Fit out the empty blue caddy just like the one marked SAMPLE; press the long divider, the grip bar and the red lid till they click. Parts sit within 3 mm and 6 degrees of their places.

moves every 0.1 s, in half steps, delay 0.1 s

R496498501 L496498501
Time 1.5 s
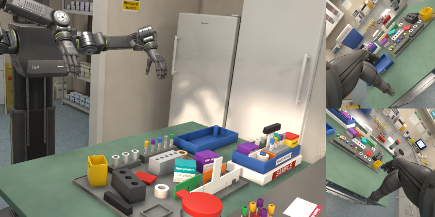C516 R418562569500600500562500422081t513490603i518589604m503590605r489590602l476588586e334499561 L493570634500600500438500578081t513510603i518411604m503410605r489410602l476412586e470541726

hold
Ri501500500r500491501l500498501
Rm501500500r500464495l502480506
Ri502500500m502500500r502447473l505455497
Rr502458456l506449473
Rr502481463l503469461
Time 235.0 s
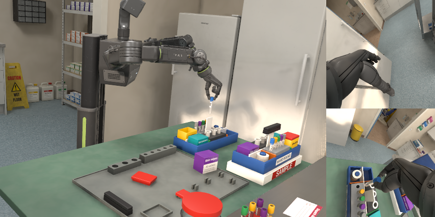C516 R563592628500600500600500509005t514526604i514550605m505538553r492536547l481535543e470544597 L560584793500600500401500515081t513510603i518411604m503410605r489410602l476412586e481555845

R498582507e511516501
R497566503e511514501
R498542501t500511497
hold
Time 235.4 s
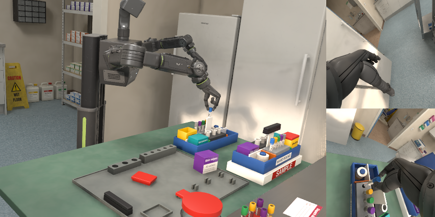C516 R563603629500600500600500509005t515526604i514550605m505538553r492536547l481535543e472546597 L560584793500600500401500515081t513510603i518411604m503410605r489410602l476412586e481555845

Rt499509497i501490497
Rt499506498i500494498
Rt499505499i500495499m500499501r500500501l501499501
Rm500499502r500500502l501499502
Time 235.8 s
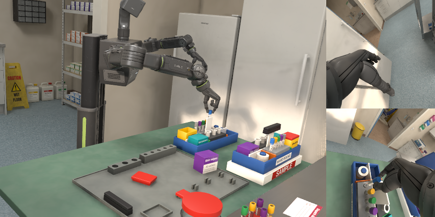C516 R563605629500600500600500509006t514526604i513550606m505538553r492536547l482535543e472547597 L560584793500600500401500515081t513510603i518411604m503410605r489410602l476412586e481555845

R498500501t500505499m500499503r500499502
R500502500497500497500i501494498
R500506500494500495500
R500512500
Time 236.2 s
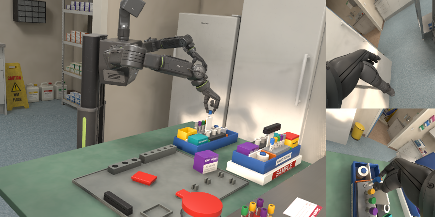C516 R563605629501600499600499509005t513526604i513550606m505537556r492535549l482534544e472547597 L560584793500600500401500515081t513510603i518411604m503410605r489410602l476412586e481555845

R500520500
R498528501
R498536501
R498536501
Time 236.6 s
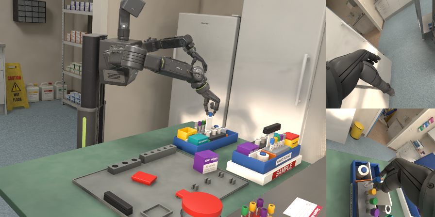C516 R564609629502600497600498509005t513526604i513550606m505537556r492535549l482534545e473548597 L560584793500600500401500515081t513510603i518411604m503410605r489410602l476412586e481555845

R498532501t500504499i501495499r500500501
R498522501t500501500i500498500r500500501
R498514501t500499500i500501500r500500499
Rt500499500r500500499
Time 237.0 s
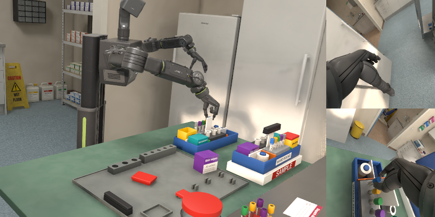C516 R564613629502600497600498509006t513525604i513551606m505537556r492535550l482534545e473550597 L560584793500600500401500515081t513510603i518411604m503410605r489410602l476412586e481555845

Rt500498500i500502500
Rt500498500i499503500
Rt500496500i499504500
Rt500498500i500505500m500500502r500500502l500499502
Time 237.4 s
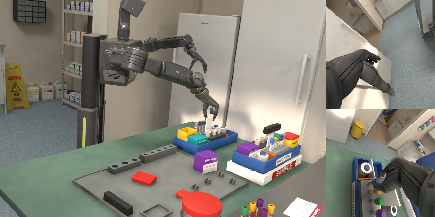C516 R564614629502600497600498509010t513523605i513553606m505537556r492535549l482534545e474550597 L560584793500600500401500515081t513510603i518411604m503410605r489410602l476412586e481555845

Rm500500504r500500503l500499503
Rm500500504r500500503l500499503
Ri500500499m500500504r499500503l500499503
R498494499m500500502
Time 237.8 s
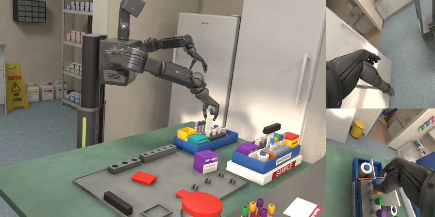C516 R564614629502600497600498509013t513521605i513558606m505537560r492535552l482533548e474550597 L560584793500600500401500515081t513510603i518411604m503410605r489410602l476412586e481555845

R498472499m500500502r500500502
R497446490500502500500l500500501
R493430462500512500500e477480494
R486430427500526500500r500499501e461482489
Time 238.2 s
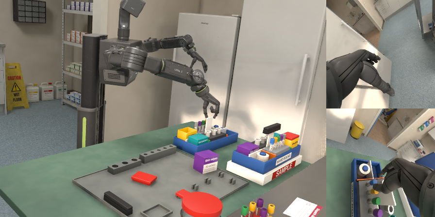C516 R564610628502600497600498509013t513521605i513557605m505536562r492535554l482533550e473549597 L560584793500600500401500515081t513510603i518411604m503410605r489410602l476412586e481555845

R480448391500538500500e456492486
R476470370500544500500e454502485
R474488357500548500500
R475498353500550500500
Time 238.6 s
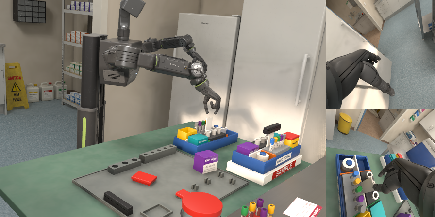C516 R561602613501600497600498490013t513521605i513557605m505537562r492534555l482533550e467547595 L560584793500600500401500515081t513510603i518411604m503410605r489410602l476412586e481555845

R474500351498552501500
R474502349498552501500
R475500353498550501500
R474502357498548501500e498502499
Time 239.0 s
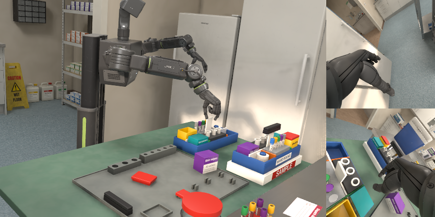C516 R557602587500600497592499461013t513521605i513557605m505537562r492534555l482533550e460550593 L560584793500600500401500515081t513510603i518411604m503410605r489410602l476412586e481555845

R476504370498544501500
R478508385498540499500
R484518413498530499500
R489524441498522499500
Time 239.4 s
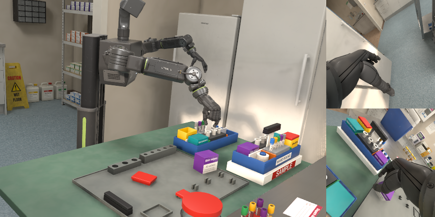C516 R555603570500600497583499444013t513521605i513557605m505537562r492534555l482533550e460551593 L560584793500600500401500515081t513510603i518411604m503410605r489410602l476412586e481555845

R494522466
hold
hold
R498500499
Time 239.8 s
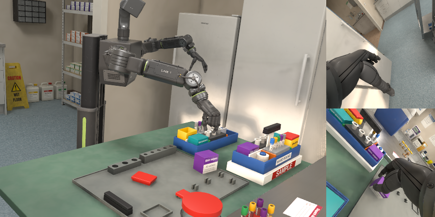C516 R554606564500600497579498438013t513521605i513557605m505537562r492534555l482533550e462552593 L560584793500600500401500515081t513510603i518411604m503410605r489410602l476412586e481555845

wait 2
Rt499499500i500502501m500500501
Rt499493501i500510502m499501510
Rt499481502i502520502m498510528
Rt500473499i505525499m499533539
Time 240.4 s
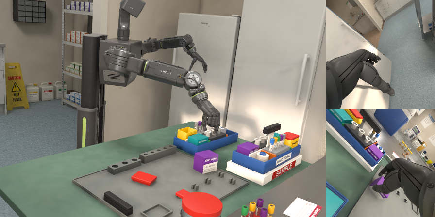C516 R554606564500600496579498438020t512517605i513564607m505536569r492534555l482533550e461552593 L560584793500600500401500515081t513510603i518411604m503410605r489410602l476412586e481555845

Rt501476497i505520497m500551530
Ri505512497m502539515
Rm502523501
Rm501508499
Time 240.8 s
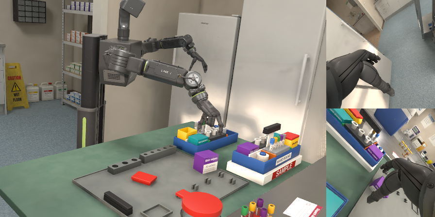C516 R554606564500600496579498438081t513491604i519588605m505584606r492534555l482533550e461552593 L560584793500600500401500515081t513510603i518411604m503410605r489410602l476412586e481555845

hold
hold
R494506481502508499500t500509501i500492501m500494500
R492512459502514499500m500494500
R487522435504524499500i500493500m500494500
